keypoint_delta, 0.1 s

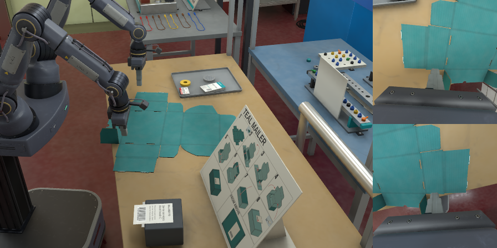R -227 872 1226, 1 98 19, -5 19 -98, 0. L -208 872 1597, -1 98 -19, -5 -19 -98, 0. Base. Camera 977, 0 56 83, 100 0 0

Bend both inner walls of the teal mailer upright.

R522511452499505479499501478 L526511545501505518502502528 B500500500
